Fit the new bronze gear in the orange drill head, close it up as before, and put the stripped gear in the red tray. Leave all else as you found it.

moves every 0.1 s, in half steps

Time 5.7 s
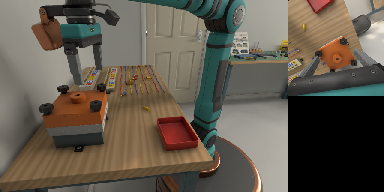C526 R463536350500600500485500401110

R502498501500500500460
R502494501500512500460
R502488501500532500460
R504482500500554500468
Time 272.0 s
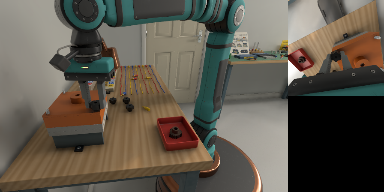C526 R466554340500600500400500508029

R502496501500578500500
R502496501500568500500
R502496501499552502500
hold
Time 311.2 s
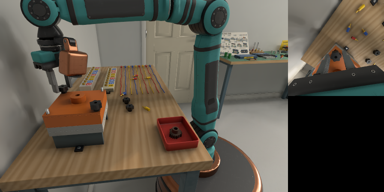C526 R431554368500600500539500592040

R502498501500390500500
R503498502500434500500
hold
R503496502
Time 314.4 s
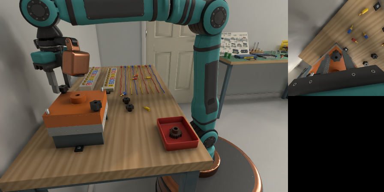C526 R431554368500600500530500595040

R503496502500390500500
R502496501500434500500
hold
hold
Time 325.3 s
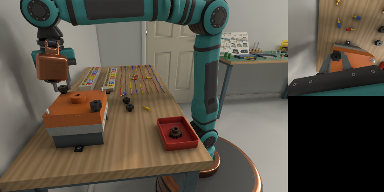C526 R431554368500600500586500550029

R503498502500560500500
R503498502500584500500
R503498502500594500500
R503498502500586500500
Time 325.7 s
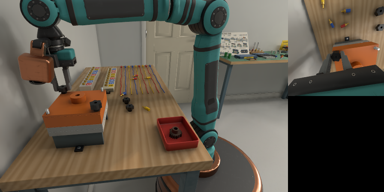C526 R431554368500600500599500513029

R503498502500574500500
R502498501500564500500
R502498501500556500500
R502498501500542500500
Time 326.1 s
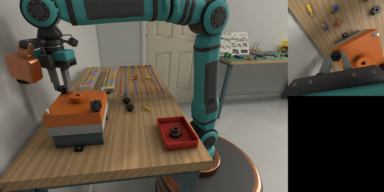C526 R431554368500600500599500484030

hold
hold
hold
hold
hold
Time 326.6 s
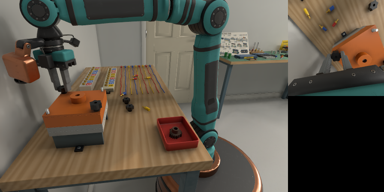C526 R431554368500600500597500475030

R503498502500504500516
hold
hold
hold
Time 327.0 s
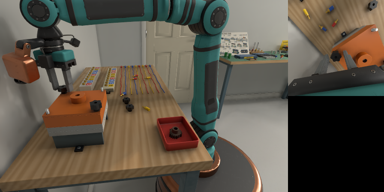C526 R431554368500600500596500473046

R502484501
R501460503
R515436506499498502500
R537418515499494502500
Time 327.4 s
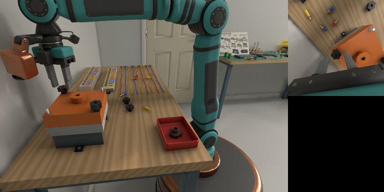C526 R431550368500600500596500473046

R571428526499490502500
R605456539500484500500
R627496545500480500500
R640526551501476498500
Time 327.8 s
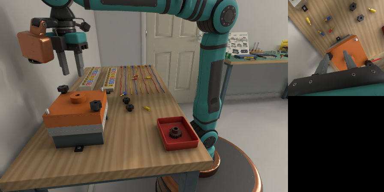C526 R441542371500600500598500478046

R640546551500476500500
R638560550500476500500
R634570549500476500500
R630580547500476500500
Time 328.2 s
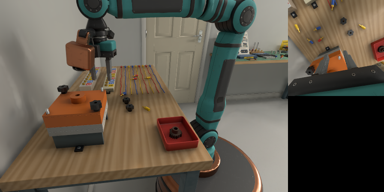C526 R462549379499600500600501491046

R619592543501474498500
R606606537500474500500
R580606529501476498500
R554594518500480500500
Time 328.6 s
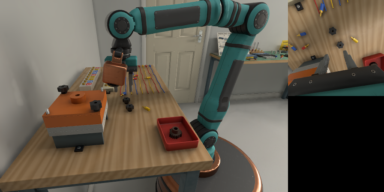C526 R481566386500600500600500506046

R531568511500486500500
hold
R508516502
hold
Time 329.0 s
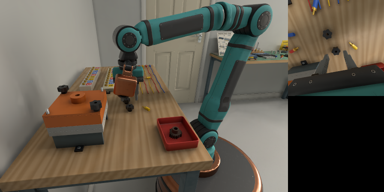C526 R484574387500600500599500512046

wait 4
R501498498
R501500498
hold
hold
hold
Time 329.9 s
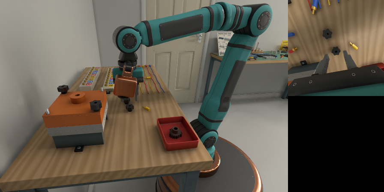C526 R484575387500600500599500512046

R500512500
R500526500
R500538500
R502542501
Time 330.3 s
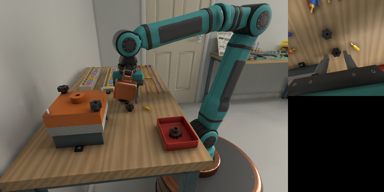C526 R484578387500600500599500512046

R502538501
R502532501
R503522499
hold
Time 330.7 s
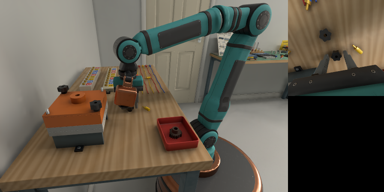C526 R484584387500600500599500512046

hold
R502500501
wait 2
R502498501500500500460
R503498499500500500460
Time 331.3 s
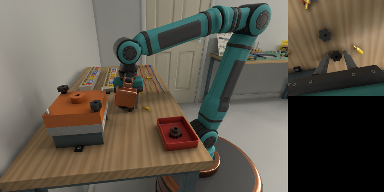C526 R484584387500600500599500512045

R503498499500500500460
R503498499500500500490
R502484501500496500490
R502462501500492500490
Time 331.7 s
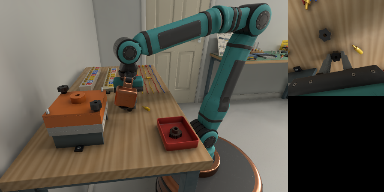C526 R484584387500600500599500512030

R500430500500470500500
R499398497500436500500
R487380490500404500500
R469372477500386500500
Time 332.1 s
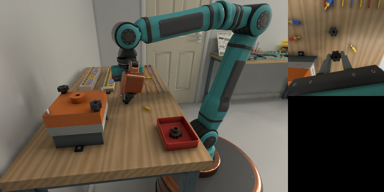C526 R483569386499600500590501544030

R446376461501380498500
R425384446501382498500
R416394438501386498500
R412406436500390500500
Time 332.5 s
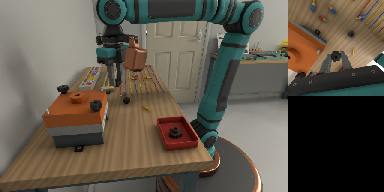C526 R474554380500600500554500584030

R425428446500400500500
R443460459500414500500
R465492472500428500500
R480518483500438500500
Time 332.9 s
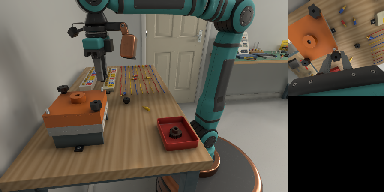C526 R464546372500600500504500600030

R491524492499450502500
R497520498
hold
hold
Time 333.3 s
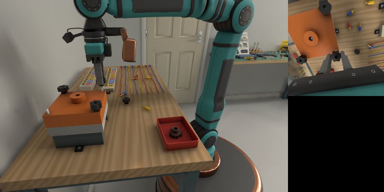C526 R463549372500600500486500599030

hold
hold
R502504501
R502510501
R502514501
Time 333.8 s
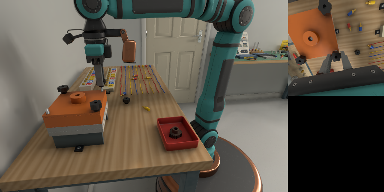C526 R463550371500600500486500599030

R502516501
R502516501
R502514501500506500500
R502510501500544500500
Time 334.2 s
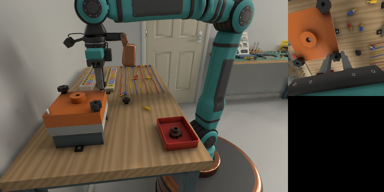C526 R462553371500600500488500599030

R502504501500590500500
R502500501500628500500
R502500501500648500500
R502500501500654500500
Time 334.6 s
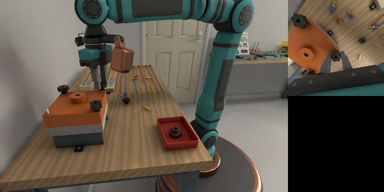C526 R463553372500600500548500588030

R502500501500656500500
R502500501500656500500
R502500501500658500500
R502500501500658500500
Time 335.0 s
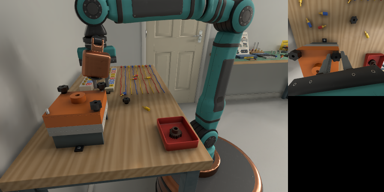C526 R463553372500600500597500525030

R500500500500658500500
R500500500500656500500
R500500500500656500500
R500500500500656500500
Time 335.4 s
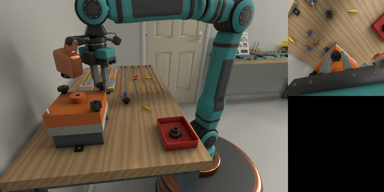C526 R463553372500600500584500446030

R500500500500658500500
R500500500500658500500
R500500500500658500500
R500500500500658500500
